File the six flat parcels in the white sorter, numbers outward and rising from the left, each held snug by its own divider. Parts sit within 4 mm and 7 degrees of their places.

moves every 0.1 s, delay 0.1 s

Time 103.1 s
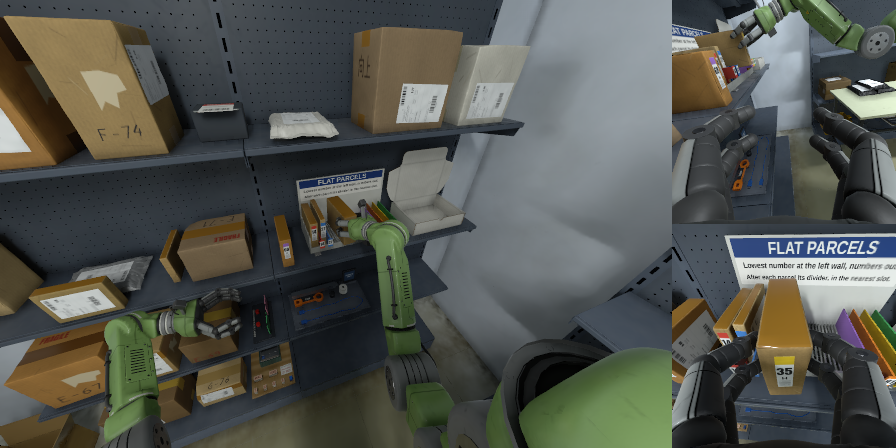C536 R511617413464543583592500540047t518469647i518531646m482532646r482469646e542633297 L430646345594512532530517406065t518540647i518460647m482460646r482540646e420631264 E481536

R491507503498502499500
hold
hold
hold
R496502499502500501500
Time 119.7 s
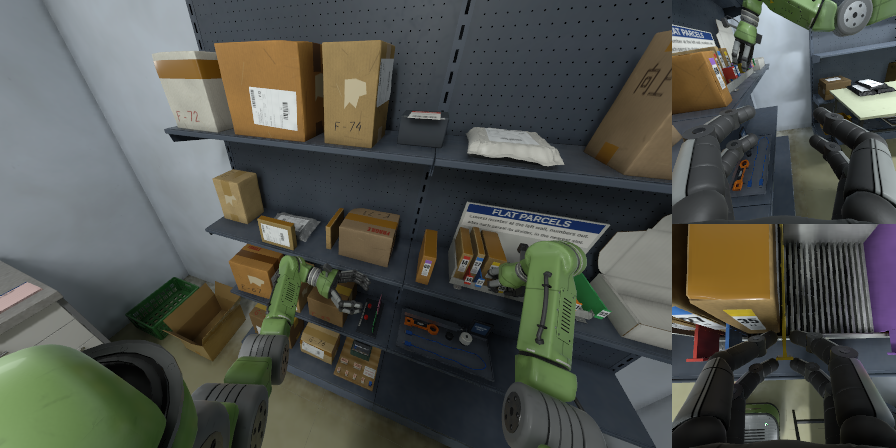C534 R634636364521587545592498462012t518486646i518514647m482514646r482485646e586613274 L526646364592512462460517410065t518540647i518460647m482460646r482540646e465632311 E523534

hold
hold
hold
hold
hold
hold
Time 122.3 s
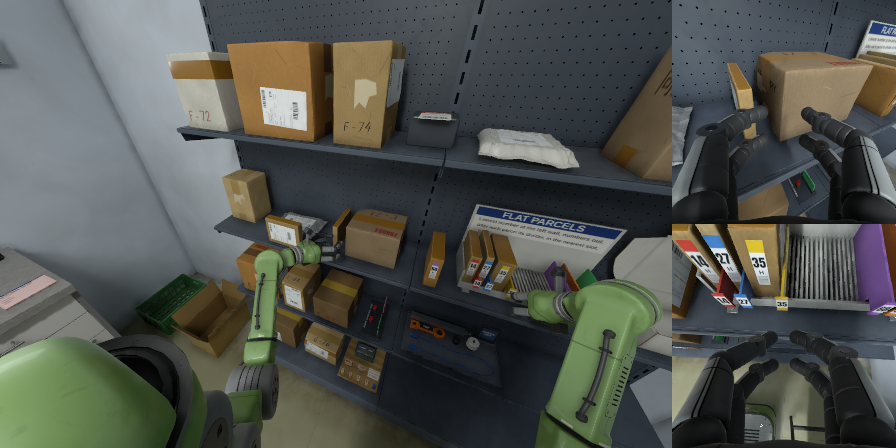C534 R630630343518581555595500469012t518486646i518514647m482514646r482485646e582625258 L499629413571523567570495428037t518526647i518474647m482474647r482526646e460637297 E523534

L492494515497488500500
L495495509498491500500
L497497503
hold
L500499499
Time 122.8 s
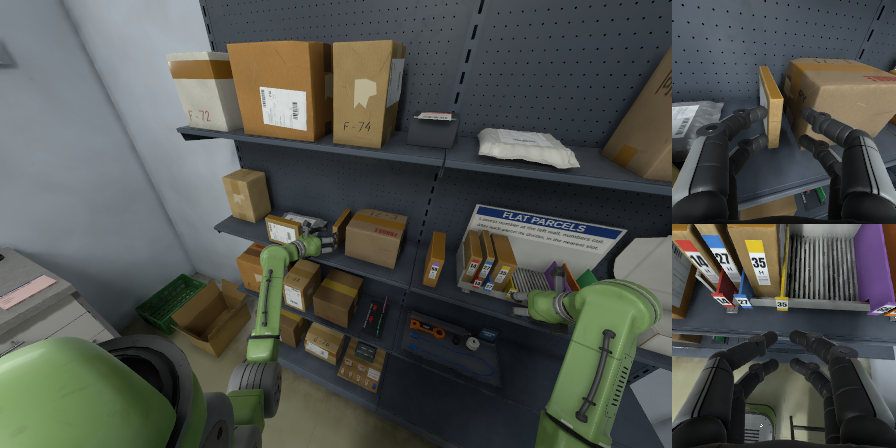C534 R630630343518581555595500469012t518486646i518514647m482514646r482485646e582625258 L496627418561525575578493438037t518526647i518474647m482474647r482527646e461637298 E523534

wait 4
L501500498
hold
hold
hold
L503501509
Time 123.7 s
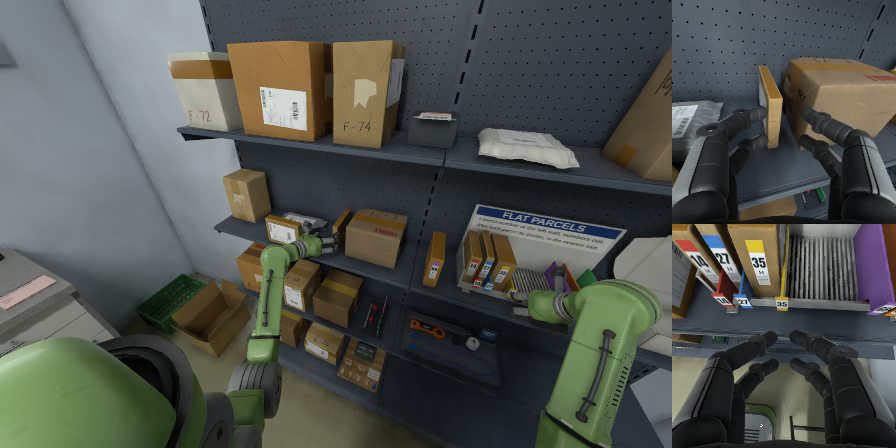C534 R630630343518581555595500469012t518486646i518514647m482514646r482485646e582625258 L497628418561525575578493438037t518526647i518474647m482474647r482527646e461637298 E523534

L507504520
L510507527
L511508528500499500500
L510506524
L508504518
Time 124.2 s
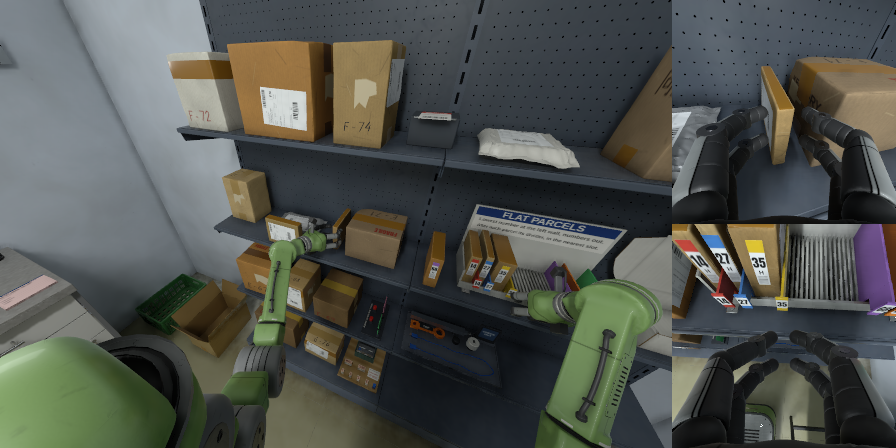C534 R630630343518581555595500469012t518486646i518514647m482514646r482485646e582625257 L502631431561525575579492439037t518526647i518474647m482474647r482527646e463631308 E523534

L504501508
L501499501
hold
Lt500497500i500503500m500503500r500497500
Lt500495500i500506500m500505500r500495500
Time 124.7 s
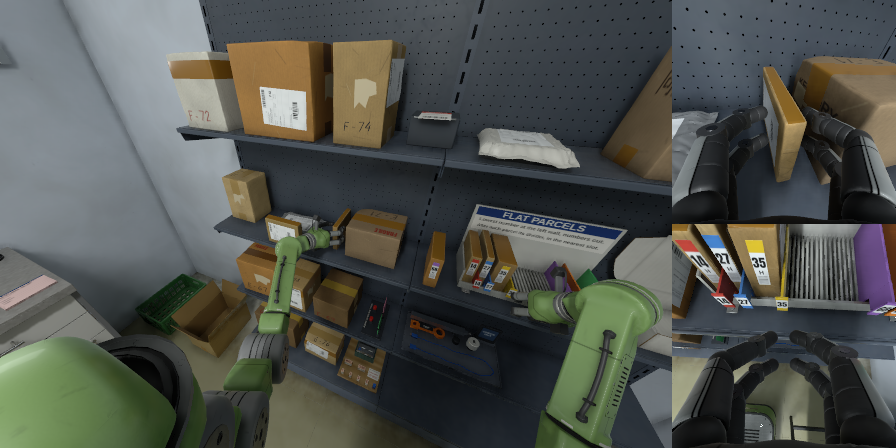C534 R630630343518581555595500469012t518486646i518514647m482514646r482485646e582625258 L503632434561525575579492439037t518526647i518474647m482474647r482526646e464630310 E523534

Lt500495500m500505500
Lt500495500i500506500m500505500r500495500
Lt500495500i500506500m500505500r500495500
Lt500495500i500506500m500505500r500495500
Lt500499500i500503500m500505500r500495500
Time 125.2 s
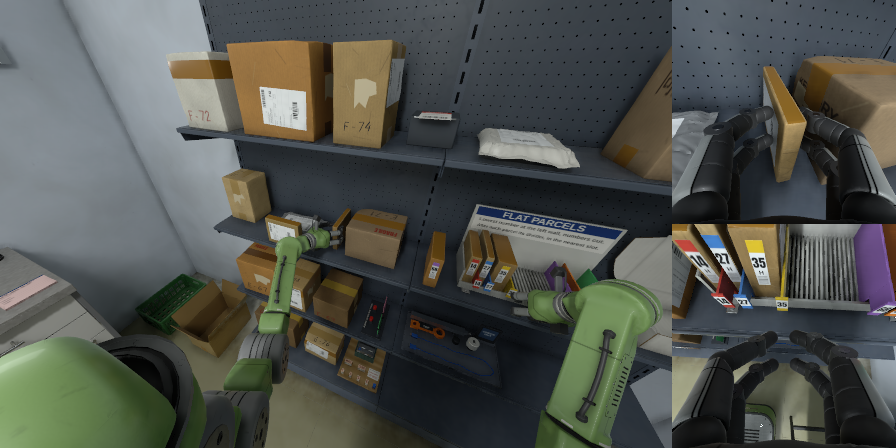C534 R630630343518581555595500469012t518486646i518514647m482514646r482485646e582625258 L503632434561525575579492439021t518519647i518481647m482481647r482519647e463630310 E523534

Lt500498499m500502499r500499499
Lt500494498i500508497m500507498r500494498
Lt500491497i500513495m500511496r500490496
hold
hold
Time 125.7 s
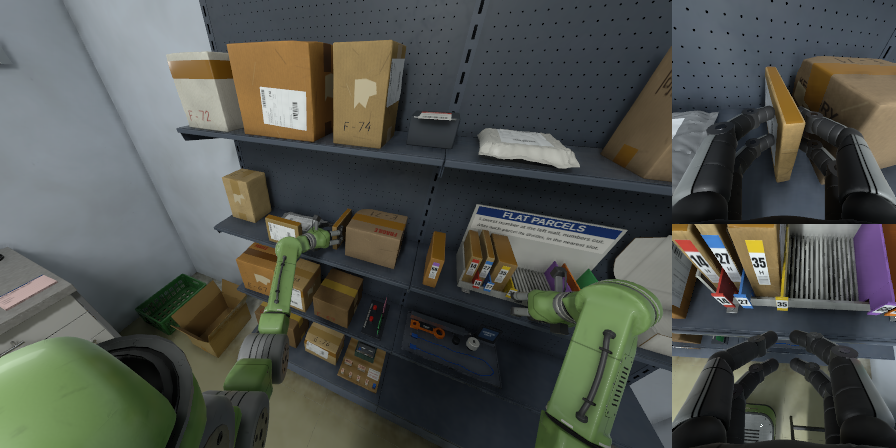C534 R630630343518581555595500469012t518486646i518514647m482514646r482485646e582625258 L503632434561525575579493439018t518517647i518483647m482483647r482517646e464630310 E523534

R497501498502496499500t500494500i500506500m500506500r500494500 L498492497501501500500
R495502497503492498500t500488500i500512500m500511500r500489500 L496483494502501500500
R492504495505488498500t500488500i500513500m500513500r500488500 L491474487505503498500
R491506493506485498500t500492500m500509500 L485469480508506496500
R490506494507483498500 L480465475510508495500
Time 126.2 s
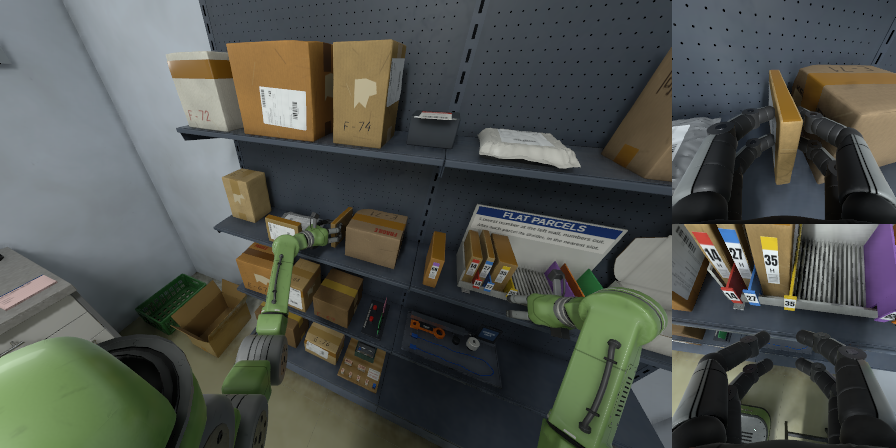C534 R626632342510577563599499485037t518473647i518527647m482526647r482474646e581629253 L499623429565518574576495435018t518517647i518483647m482483647r482517646e461631308 E523534

R489506495508483498500 L478461472511509494500
R488508495508482499500 L479461469511510494500
R489507495508482499500 L482463466510512494500
R489508495508482500500 L486467462509514494500
R489507496507482500500 L491473459508515495500
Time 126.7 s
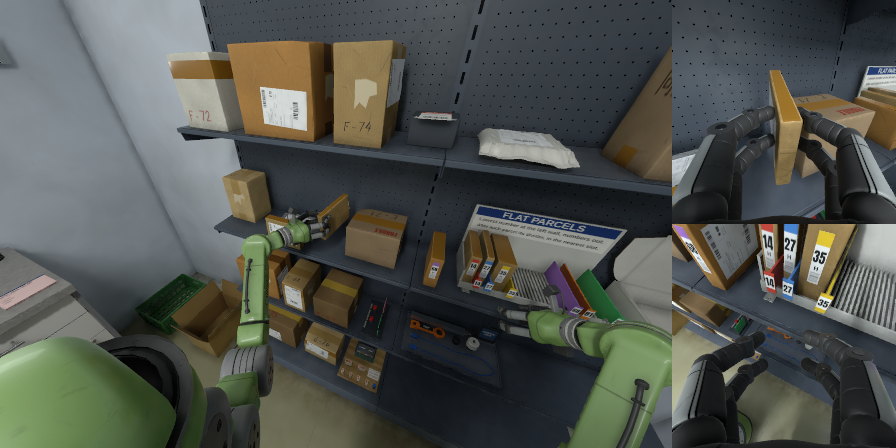C534 R620636340490567573598496518040t518472647i518528647m482528647r482472646e581634246 L490604412579499562562501421018t518517647i518483647m482483647r482517646e454633303 E523534

R489507496507482500500 L498482460507516497500
R488507496508482500500 L504491461505516499500
R488507496508482500500 L512501463503517500500
R487507496507482501500 L518509464502518502500
R487507497507482501500 L524518465502519504500
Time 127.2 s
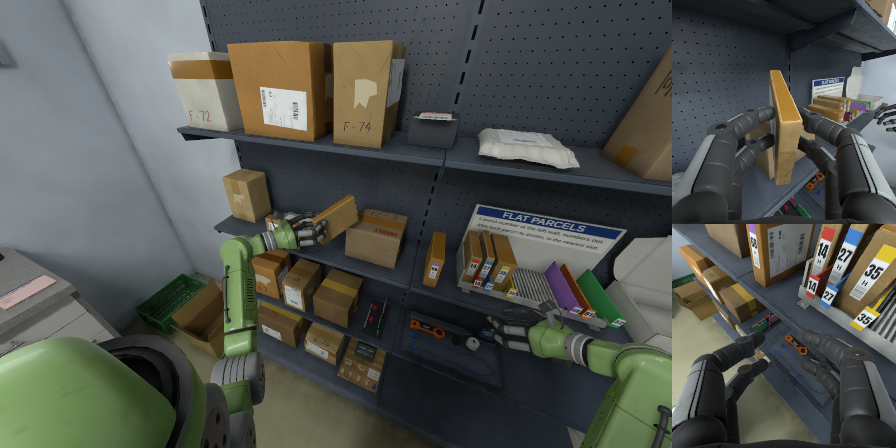C534 R613639339467558575589492545040t518472647i518528647m482528647r482472646e583635245 L493600393592494539540506408018t518517647i518483647m482483647r482517646e453635300 E523534

R486508498507481501500 L529524467502519505500
R485508498507481501500 L532528470501519505500
R484508498506482502500 L533530473500518506500
R483507500506482502500 L535531475501518507500
R481508501506482502500 L536531477502518508500
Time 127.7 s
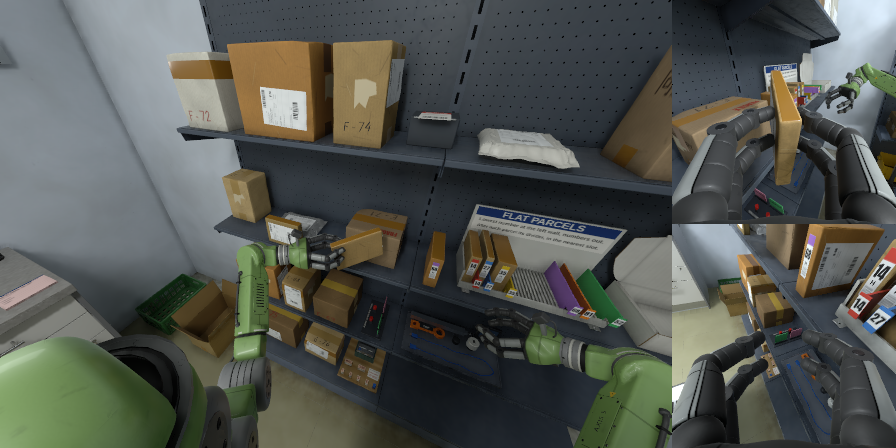C534 R603644338439547564566486573040t518472647i518528647m482528647r482472646e586634248 L511616376600504505504511401018t518517647i518483647m482483647r482517646e458636299 E523534

R479508503506481502500 L536532478502517508500
R478509504506482502500 L536532479502516508500
R478508505506483502500 L537532481503516508500
R479507504505485502500 L537531482503516508500
R484505503504488502500 L537531483504516508500m500510496r500493498
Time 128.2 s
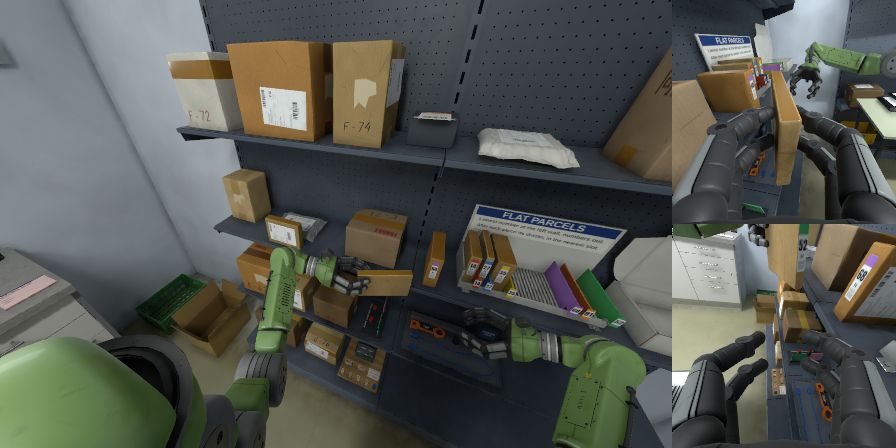C534 R593648340421539547543479588040t518472647i518528647m482528647r482472646e589630255 L529633366596518478475513404018t518517647i518483647m482483647r482517646e466634304 E523534

R489504502502492501500 L537531483504515508500
R494501500501496500500 L535529484504514508500
R498499499 L531525485504512507500
L522518488504509505500
R499499498500500500500 L514513492503506503500
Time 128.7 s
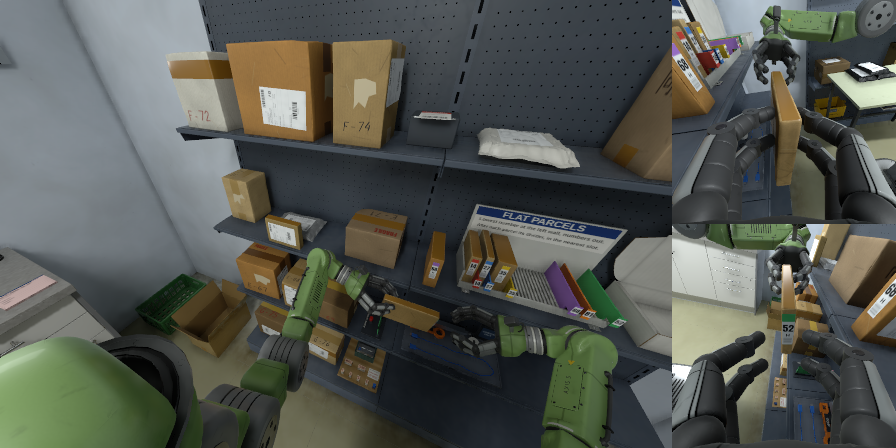C534 R588649341416536540534477591040t518472647i518528647m482528647r482472646e589629258 L547649357584532456450514415018t518517647i518483647m482483646r482517646e476630310 E523534

L507506496
hold
L499498499500500500500
L498498499
hold
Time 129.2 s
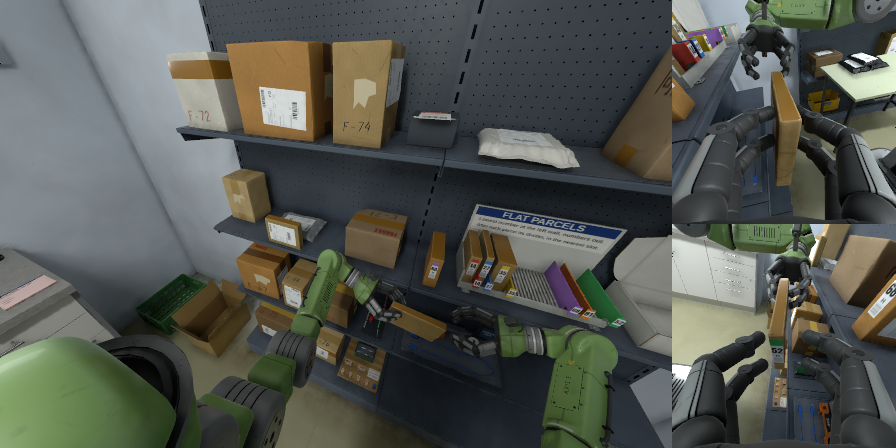C534 R588649341416536540534477591040t518472647i518528647m482528647r482472646e589629258 L550651356581535453446515417018t518517647i518483647m482483646r482517646e478630311 E523534

R499500499t500502500i500498500m500498500r500502500
R494505499500502503500t500504499i500494499m500495499r500505499
R487510499501504506500t500502500i500498500m500498500r500501500
R481513501501505506500
R478513504501504505500
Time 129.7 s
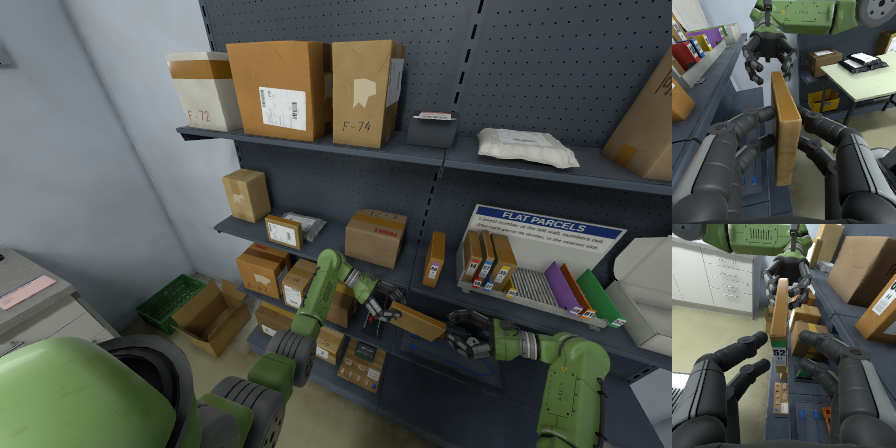C534 R584653341416531544539479590035t518475646i518525647m482525646r482475646e585633255 L550651356581535453446514417018t518517647i518483647m482483646r482517646e478630311 E523534

R479509507
R483506507
R490503504
R496501501
hold
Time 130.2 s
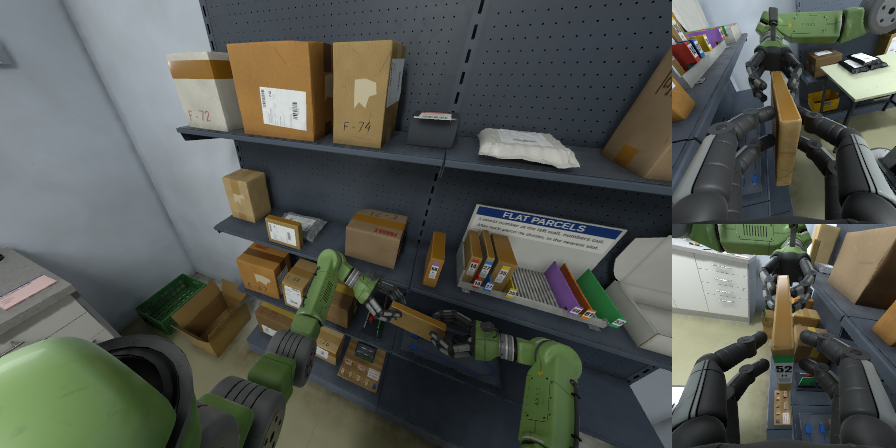C534 R577656344416528546541479589035t518474646i518526647m482526646r482474646e582636254 L550651356581535453446514417018t518517647i518483647m482483646r482517646e478630310 E523534

Rt500503500i500497500m500498500r500502500
Rt500505500i500495500m500495500r500504500
Ri500495500r500504500
Rt500505500i500495500m500495500r500504500
Rt500505500i500495500m500495500r500504500
Rt500505500i500495500m500495500r500504500
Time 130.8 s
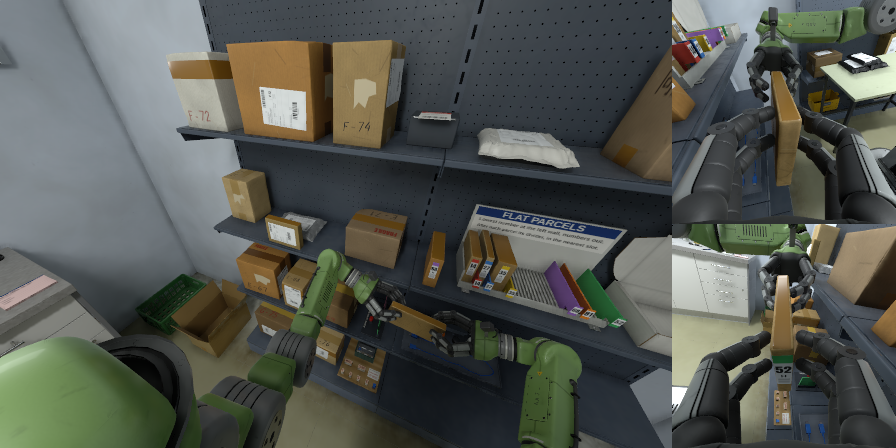C534 R577656344416528546541479589023t518481646i518520647m482520646r482478646e582636254 L550651356581535453446514417018t518517647i518483647m482483646r482517646e478630311 E523534

Rt500505500i500495500m500495500r500504500
Rt500499500i500499500m500498500r500504500
Rm500500499r500504500
Rt500504498i500494498m500496498r500503499
Rt500509498i500489496m500490497r500508497
Rt500510497i500487495m500488496r500510496
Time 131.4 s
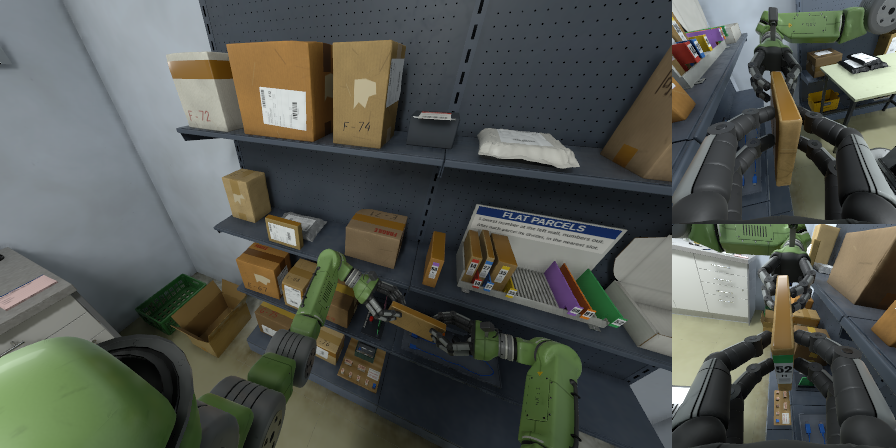C534 R577656344416528546541479589018t518483647i518517647m482517646r482482647e582636254 L550651356581535453446514417018t518517647i518483647m482483646r482517646e478630311 E523534

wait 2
Lt500496498i500506498m500505498r500496499
Lt500499500i500501500m500501500r500499500
Lt500501500i500499500m500499500r500501500
Lt500502500i500498500m500498500r500502500
Lt500502500i500498500m500498500r500502500
Lt500503500i500497500m500497500r500503500
Lt500507500i500492500m500493500r500507500
Lr500506500
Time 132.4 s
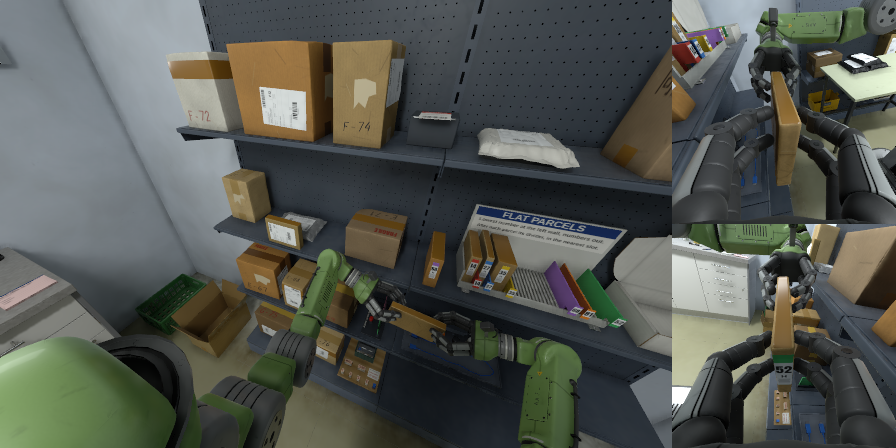C534 R577656344416528546541479589017t518484647i518517647m482516646r482483646e582636254 L550651356581535453446515417028t518522647i518478647m482479646r482522646e478630311 E523534

hold
hold
Li500500499m500499500
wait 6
E492501
E469501
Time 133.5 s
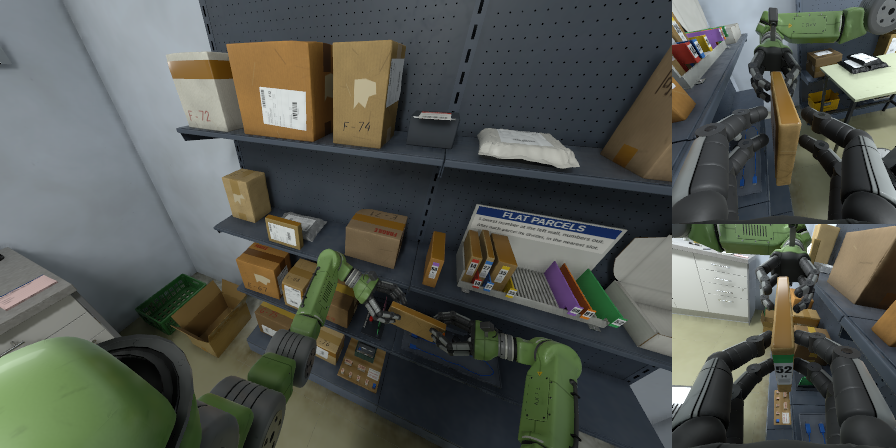C534 R577656344416528546541479589017t518484647i518517647m482516646r482483646e582636255 L550651356581535453446514417036t518526647i518474646m482474646r482526646e478630311 E523534

E435502
E402502
E380503
E375503
E388502
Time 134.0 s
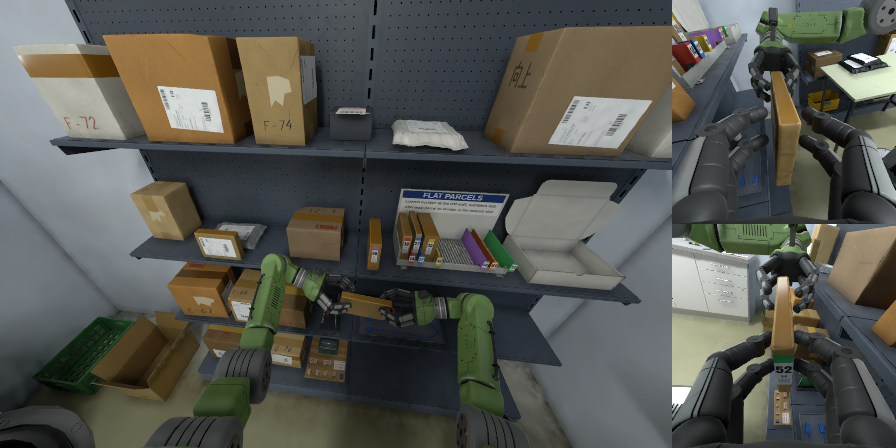C535 R513656365404528501494479598017t518484647i518517647m482516646r482483646e560635288 L484651363594535497492514401036t518526647i518474646m482474646r482526646e442629289 E495535

E416502
hold
hold
hold
hold
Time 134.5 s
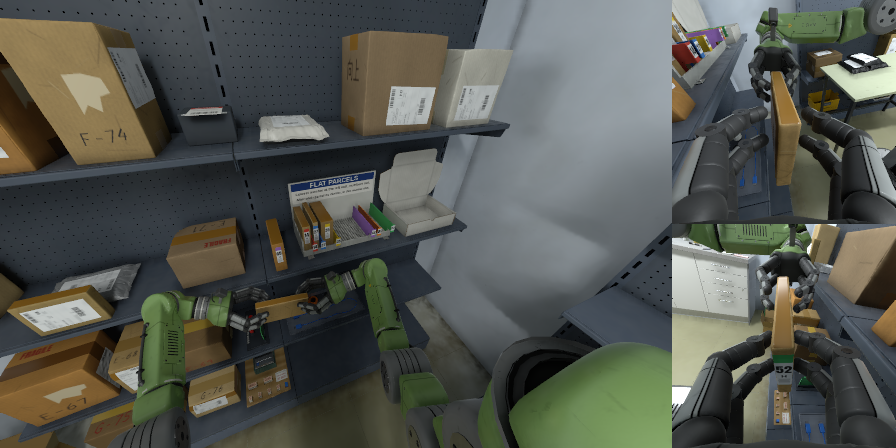C535 R474656362408528473467479592017t518484647i518517647m482516646r482483646e541635302 L447651351591535524520514403036t518526647i518474646m482474646r482526646e427629268 E479535

hold
hold
hold
R510495501500501500500 L490496494
R519491504500502500500 L480492490
R523484506499505501500 L474489487500499500500
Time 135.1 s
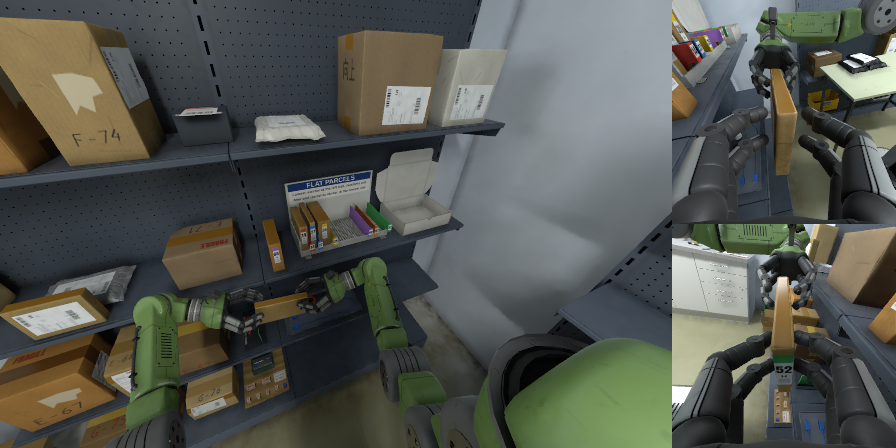C535 R477654363408529474468480592017t518484647i518517647m482516646r482483646e542635302 L442650349591535524520515403036t518526647i518474646m482474646r482526646e425628267 E478535

R523477507498510501500 L474489486499498500500
R525470508498514501500e506501494 L480492488498497501500e492501495
R526466509498517502500e511506484 L488496490497495501500e496501498
R527464509498518503500e506504490 L491497491495492501500e501508489
R528464510498518503500e509504485 L490498490493489502500
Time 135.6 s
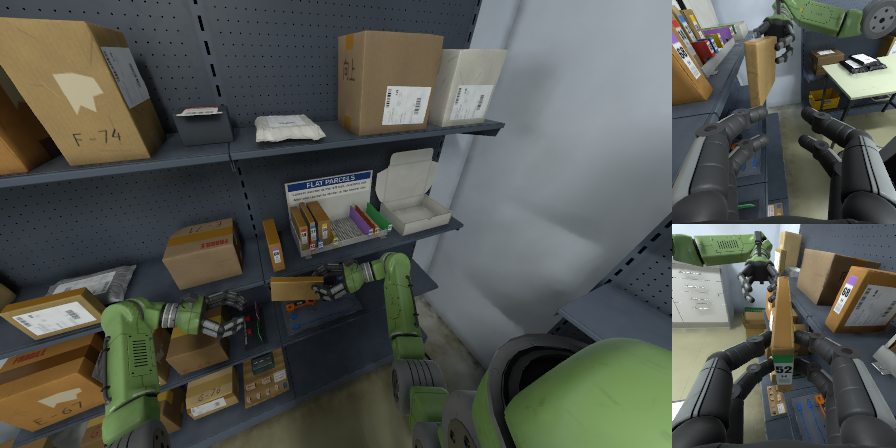C535 R491639369403526498493483598017t518484647i518517647m482516646r482483646e548637295 L432646344588537530529510405036t518526647i518474646m482474646r482526646e423630263 E478535

R528464510498519503500i500488496r500508497 L489499490493487502500
R527464511498519503500 L490497490493487502500
R527464511499518503500 L492498491494490502500
R527464512499518503500 L495499494496493501500
R527465513499519503500 L497499497
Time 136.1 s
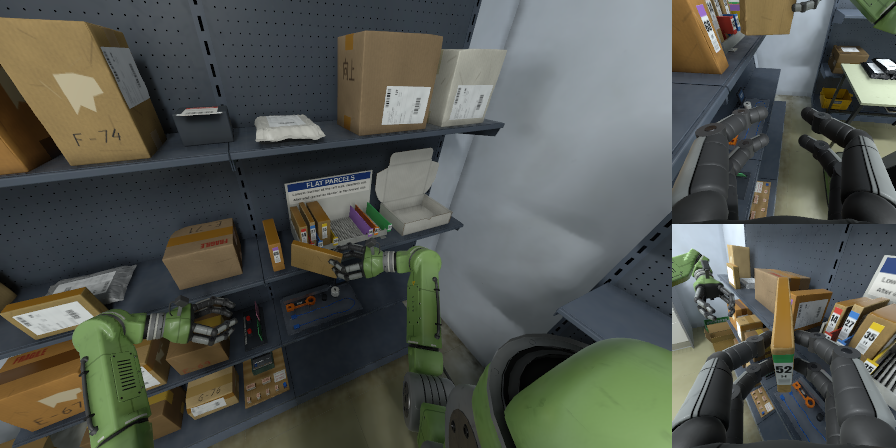C535 R507617378408522534531487594017t518484647i518517647m482516646r482483646e551637289 L427646340579545543548500412036t518526647i518474646m482474646r482526646e425634256 E478535

R527466514499519503500
R527467515499519503500
R525470517499519503500
R522474521499519503500
R519480525499519502500
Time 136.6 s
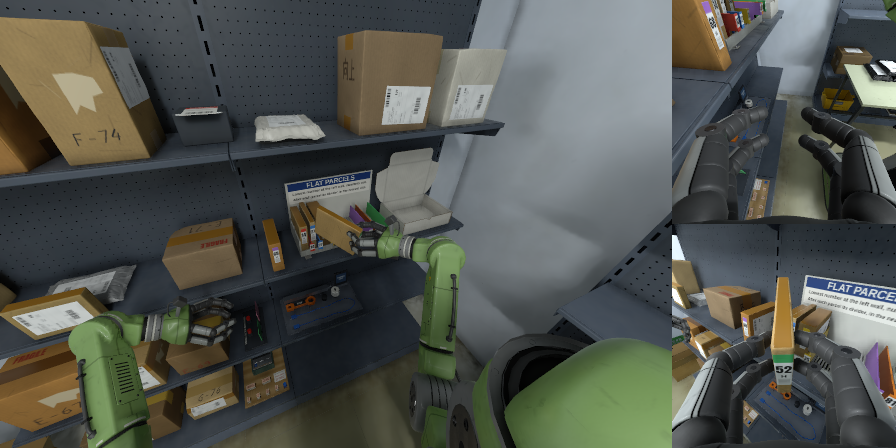C535 R521602389424519563562492578017t518484647i518517647m482516646r482483646e553635289 L426646340579545543548500412036t518526647i518474646m482474646r482526646e425634255 E478535

R514488530500519500500
R508496533499519499500
R501505533497517498500
R494511531495515498500
R485521529492514498500
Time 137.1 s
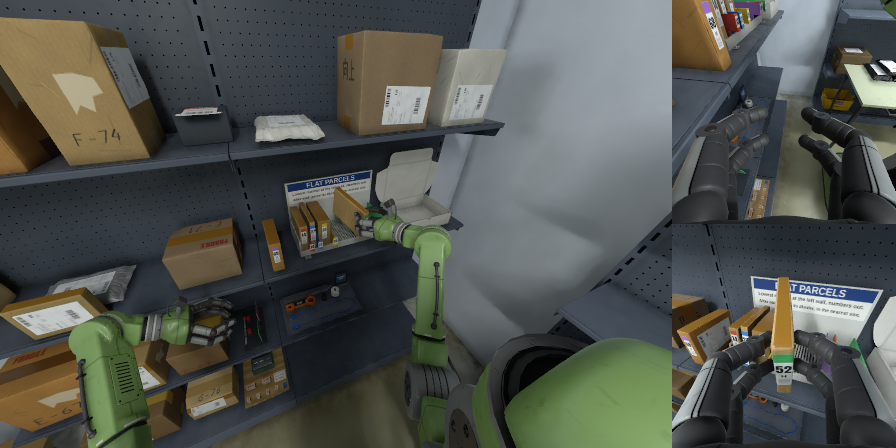C535 R523603408447526581583494556017t518484647i518517647m482516646r482483646e550632294 L426646340579545543548500412036t518526647i518474646m482474646r482526646e425634255 E478535

R478527526489512497500
R474531522488510497500
R473530518489508497500
R478524512491506498500
R485517507493503499500
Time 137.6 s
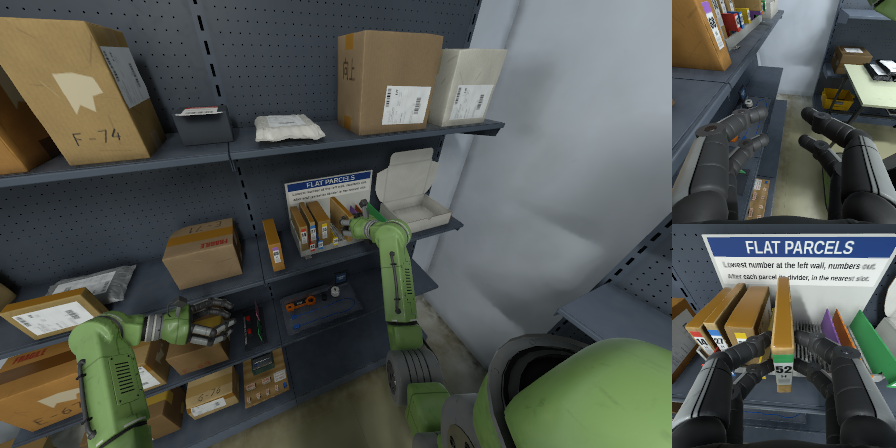C535 R512617418461542582590499544017t518484647i518517647m482516646r482483646e542629299 L427646340579545543548500412036t518526647i518474646m482474646r482526646e425634255 E478535

R492509503
hold
R499499498500500500500t500510496r500508498
hold
hold
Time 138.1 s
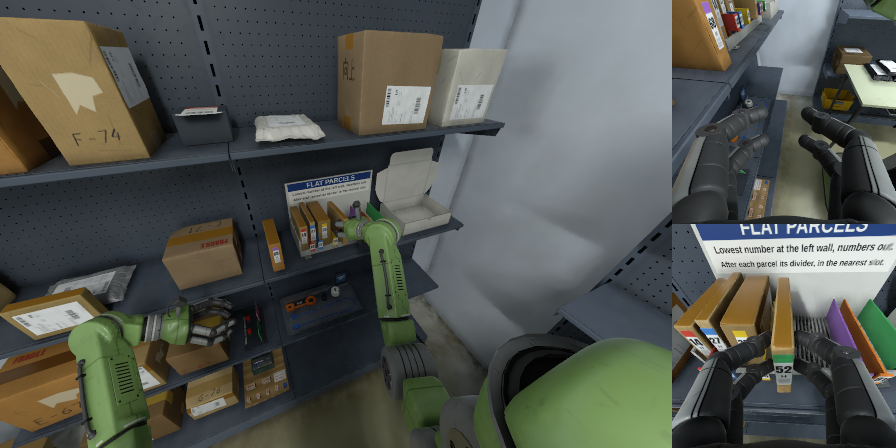C535 R510620419462545580590500543017t518484647i518517647m482516646r482483646e541628301 L426646340579545543548500412036t518526647i518474646m482474646r482526646e425634255 E478535

R496502499502500500500e498498497 Le500494501
R492505499
R492506499501499499500
R494507499
R497506501498500499500
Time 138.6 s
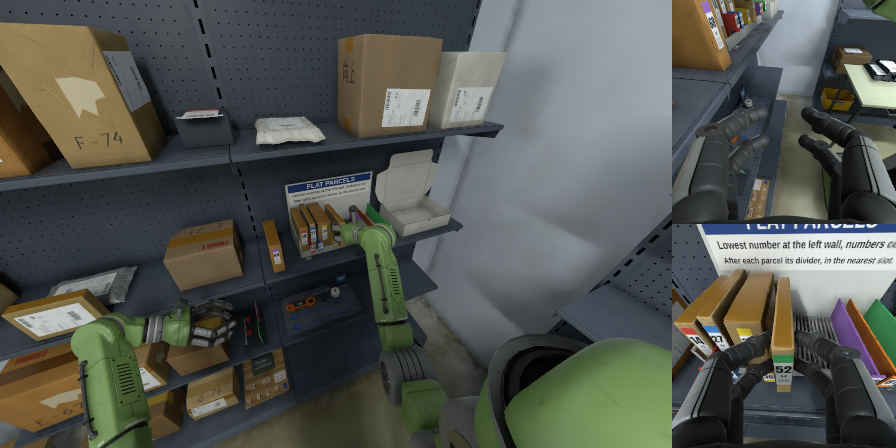C535 R507625419462545581590499543017t518484647i518517647m482516646r482483646e540630299 L427647340579544543548500412036t518526647i518474646m482474646r482526646e425634255 E478535

R499506502497500498500t500507497i500491497m500492498r500506498
R500502501498500499500t500502499i500497499m500497499r500502499
Rt500499500i500501500m500501500r500499500
Rt500499500i500501500m500501500r500499500
Rt500499500i500502500m500502500r500498500
Rt500498500i500502500m500502500r500498500
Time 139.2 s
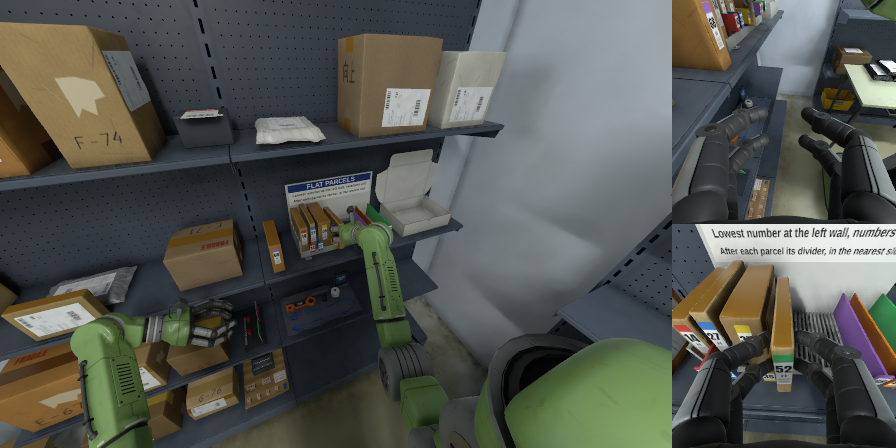C535 R506626420462548579590499543021t518482647i518518647m482518646r482481646e540629301 L427647340579545543548500412036t518526647i518474646m482474646r482526646e425634255 E478535

Rt500495500i500505500m500504500r500495500
Rr500497500
Rm500503500
Ri500501499
hold
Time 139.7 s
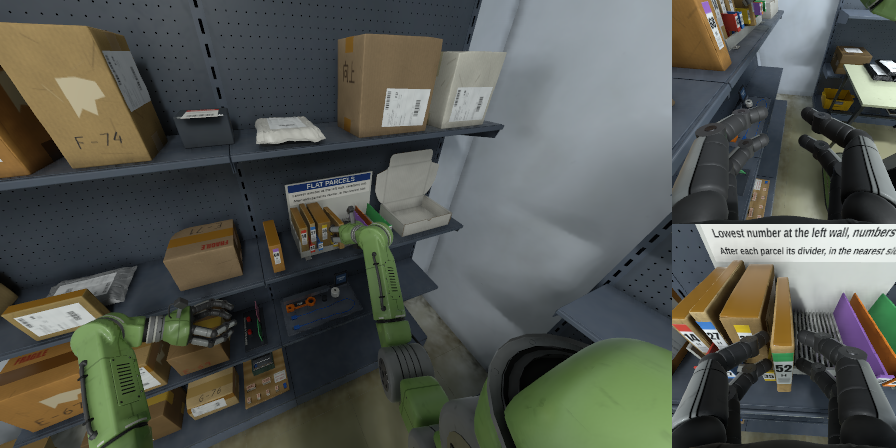C535 R506626420462548579590499543030t518477647i518523647m482522646r482477646e540629301 L427647340579545543548500412036t518526647i518474646m482474646r482526646e425634255 E478535

hold
R502499495503500502500
R504499491507500503500
R506499487511500505500
R507499484514500507500
R508499482515501508500
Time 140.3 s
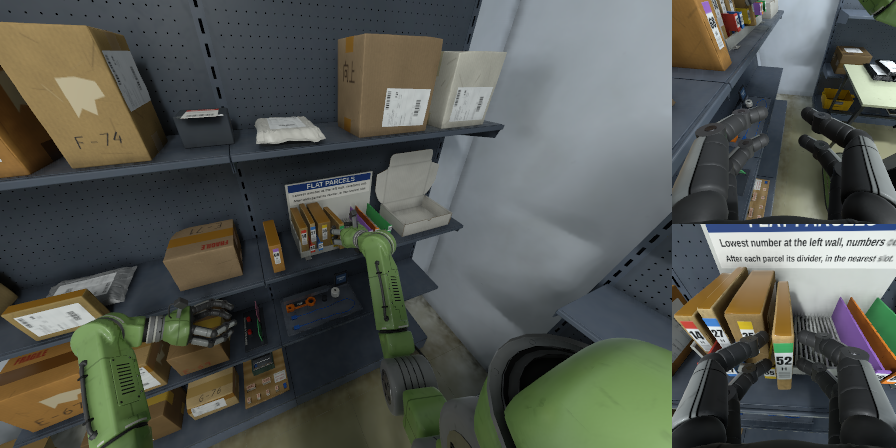C535 R508625415459533585590499543030t518477647i518523646m482523646r482477646e542636291 L427647340579544543548500412036t518526647i518474646m482474646r482526646e425634255 E478535

R508499483515501508500
R507499487513500506500
R507499491510499505500
R510500498508496504500
R512502504508494504500
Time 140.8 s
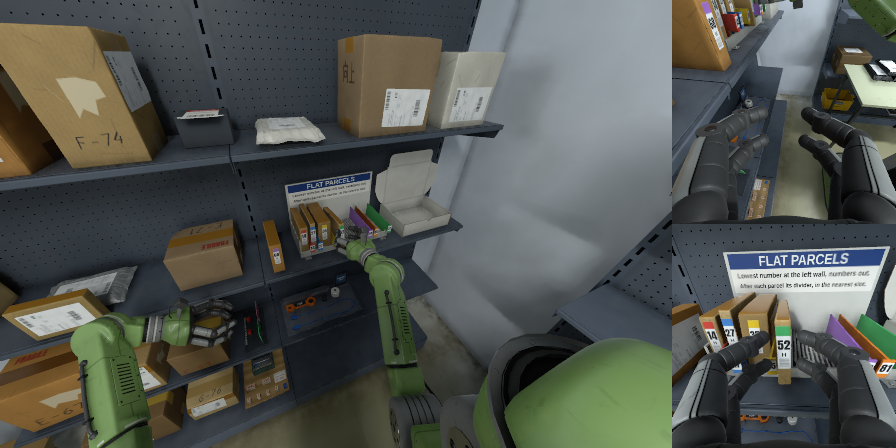C535 R512625410455510589589500545030t518477647i518523646m482523646r482477646e544643281 L426647340579544543548500412036t518526647i518474646m482474646r482526646e425634255 E478535

R512501506507494504500
R510501506506495503500
R505499508504497502500
R499499511502499501500
R494499515
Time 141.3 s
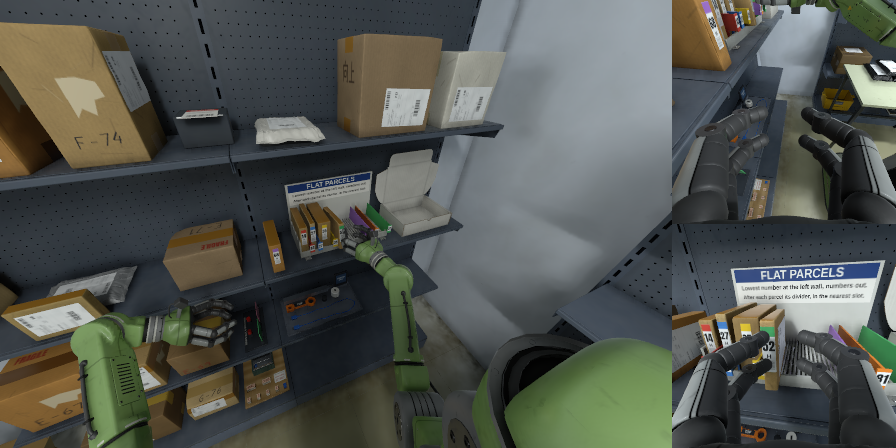C535 R516625414449500586586500551030t518477647i518523646m482523646r482477646e546643286 L426647340579545543548500412036t518526647i518474646m482474646r482526646e425634255 E478535

R491499518
R490499516
R489499513
R490499511
R492500510
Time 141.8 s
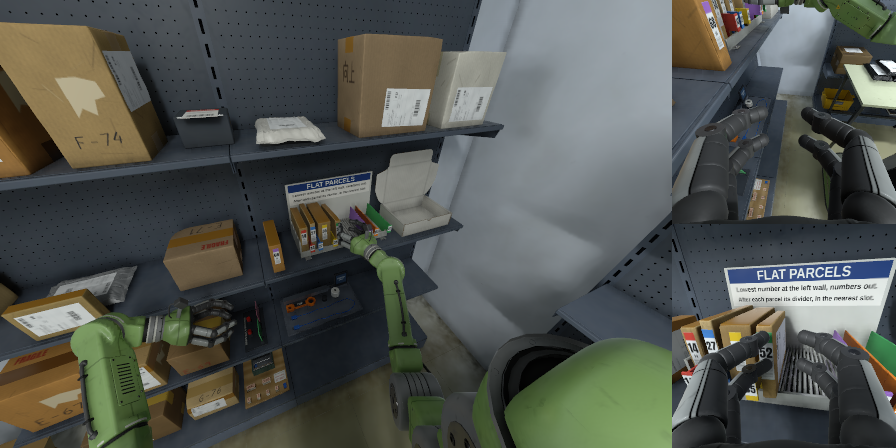C535 R510625423449500586586500551030t518477647i518523646m482523646r482477646e545640294 L426647340579545543548500412036t518526647i518474646m482474646r482526646e425634255 E478535

R496503506
R499506501
R500503499
hold
hold
